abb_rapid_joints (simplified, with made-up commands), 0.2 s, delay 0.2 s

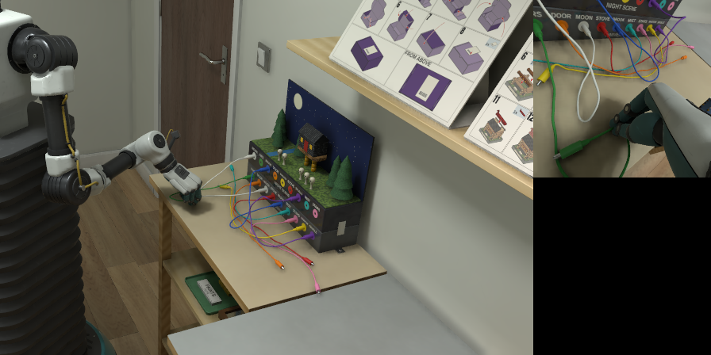R joints -13 12 104 -26 -79 98, 339 -391 20, 24 1 -97, 7 -100 0, 0, tips 16 44 125, 25 50 126, 7 46 124, -10 43 56, -22 42 51. Torso joints 424. Base. Camera -1147 -1362 1067, 79 39 -47, 48 -88 8
MoveAbsJ [-13.2,11.9,104.3,-26.3,-78.6,97.6], v10, fine, tool0;
g_MoveTo 0.0;
Set_thumb [15.6,43.9,125.3];
Set_index [24.9,50.2,125.6];
Set_middle [7.1,46.3,124.2];
Set_ring [-10.0,43.2,55.9];
Set_little [-21.8,41.5,51.1];
Set_torso [424.0];
Set_base [0.0,0.0,0.0];

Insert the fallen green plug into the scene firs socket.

MoveAbsJ [-19.5,20.2,107.3,-18.8,-73.5,97.3], v200, fine, tool0;
Set_thumb [17.1,68.1,115.6];
Set_index [19.8,36.5,120.4];
Set_middle [4.5,38.4,119.7];
Set_ring [-10.2,43.5,55.7];
Set_little [-21.4,41.5,51.0];
